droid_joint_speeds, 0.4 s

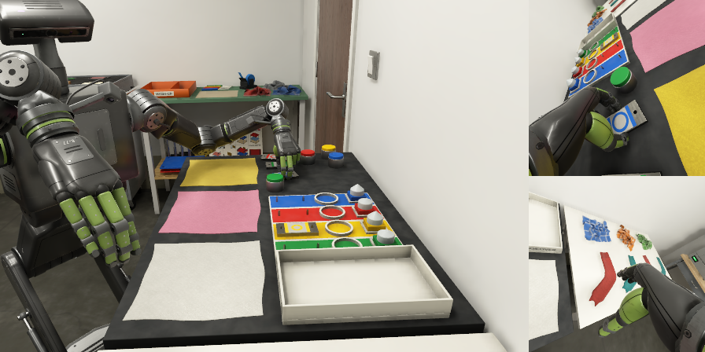R joints 95 41 -66 102 -113 97 -126, 527 -171 230, 0 0 -100, 100 0 0, 96, tips 15 -12 123, 21 106 124, 4 106 125, -13 107 122, -28 104 102. L joints -26 52 59 93 90 -97 -57, 271 563 16, 1 -2 -100, -82 57 -3, 45, tips 15 -16 124, 24 -76 125, 6 -75 125, -10 -40 59, -21 -40 54. Torso joints 346. Base. Camera 978 -369 494, -60 70 -38, 77 64 -2

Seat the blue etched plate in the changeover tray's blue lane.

[0.00, 0.01, 0.00, 0.00, 0.00, 0.00, 0.00, 0.00, 0.000, 0.000, 0.000, 0.000, 0.000, 0.000, 0.000, 0.000, 0.000, 0.000, 0.000, 0.000, 0.000, 0.000, 0.000, 0.03, 0.15, 0.13, 0.05, 0.09, -0.15, 0.19, 0.69, 0.000, 0.000, 0.000, 0.000, 0.000, 0.000, 0.000, 0.000, 0.000, -0.001, -0.003, -0.005, -0.001, -0.001, -0.005, 0.000, 0.000, 0.000, 0.000]
